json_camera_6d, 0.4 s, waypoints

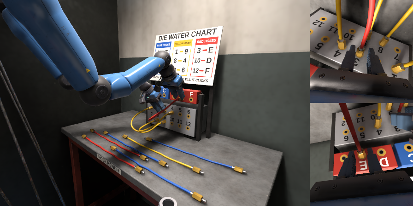R 122 -36 847, 41 66 63, -74 -16 65, 30. L 33 35 944, 52 75 42, -72 12 69, 30. Base. Camera 384, 1 -97 -22
{"right": {"position": [0.122, -0.036, 0.847], "rotation": [-0.533, 0.732, -0.424, -0.739, -0.159, 0.654], "gripper": 0.030}, "left": {"position": [0.033, 0.035, 0.944], "rotation": [-0.465, 0.654, -0.597, -0.718, 0.116, 0.686], "gripper": 0.030}, "base": [0.000, 0.000, 0.000]}

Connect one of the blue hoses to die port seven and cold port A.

{"right": {"position": [0.117, -0.050, 0.799], "rotation": [-0.589, 0.727, -0.353, -0.653, -0.171, 0.738], "gripper": 0.030}, "left": {"position": [-0.004, 0.011, 0.928], "rotation": [-0.380, 0.663, -0.646, -0.801, 0.114, 0.588], "gripper": 0.030}, "base": [0.000, 0.000, 0.000]}
